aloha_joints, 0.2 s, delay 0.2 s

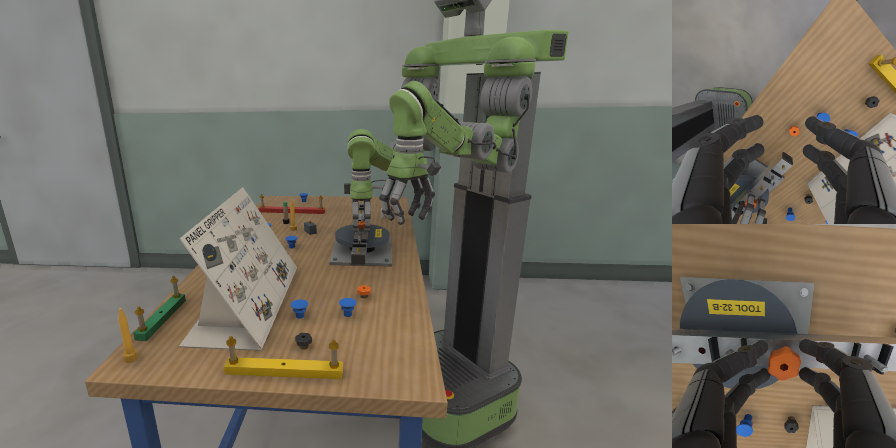R joints -29 -9 72 49 121 146 90, 463 12 122, 0 0 -100, 50 86 0, 34, tips 18 -25 147, 18 25 147, -18 25 147, -18 -25 147. L joints 17 9 89 20 106 164 -87, 537 339 260, 0 0 -100, 100 7 0, 46, tips 18 31 146, 18 -31 146, -18 -31 146, -18 31 146. Torso joints 770. Base. Camera 1126 1099 572, -44 -84 -33, -88 47 -2
[0.300, 0.165, 1.550, 0.349, 1.855, 2.854, -1.517, 0.37, 0.018, 0.031, 0.146, 0.018, -0.031, 0.146, -0.018, -0.031, 0.146, -0.018, 0.031, 0.146, -0.500, -0.165, 1.255, 0.862, 2.117, 2.554, 1.573, 0.27, 0.018, -0.025, 0.147, 0.018, 0.025, 0.147, -0.018, 0.025, 0.147, -0.018, -0.025, 0.147, 0.770, 0.000, 0.000, 0.000]

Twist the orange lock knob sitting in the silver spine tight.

[0.300, 0.165, 1.550, 0.349, 1.856, 2.854, -1.517, 0.37, 0.018, 0.031, 0.146, 0.018, -0.031, 0.147, -0.018, -0.031, 0.147, -0.018, 0.031, 0.147, -0.504, -0.210, 1.397, 0.707, 2.202, 2.436, 0.730, 0.26, 0.018, -0.024, 0.147, 0.018, 0.025, 0.147, -0.018, 0.025, 0.147, -0.018, -0.024, 0.147, 0.770, 0.000, 0.000, 0.000]
